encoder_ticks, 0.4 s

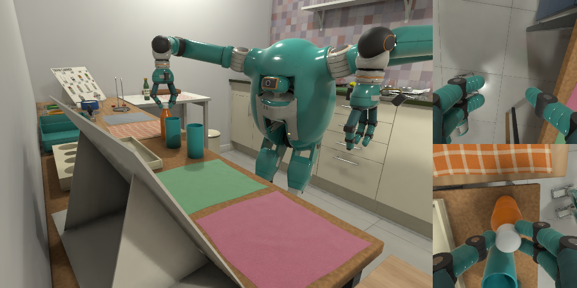R joints 99 87 -72 104 -80 87 58, 485 -336 952, 1 0 -100, -95 30 0, 20, tips 0 -17 145, 12 19 146, -12 20 147. L joints 90 93 -68 103 -79 86 20, 469 395 939, 0 -1 -100, 98 -20 0, 45, tips 0 31 145, 12 -30 147, -12 -30 147. Torso joints 428. Base. Camera 1179 505 1138, -74 -59 -32, -63 78 1
3171,3033,1224,3229,1142,3043,2708,20,0,-17,145,12,19,146,-12,20,147,3072,3111,1279,3216,1144,3026,2272,45,0,31,145,12,-30,147,-12,-30,147,428,0,0,2048

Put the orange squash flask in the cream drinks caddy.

3248,2890,1218,2977,1133,3119,2609,4,0,-3,139,12,6,142,-12,7,142,3076,3114,1282,3218,1145,3028,2272,45,0,32,146,12,-31,147,-12,-31,147,426,0,0,2048
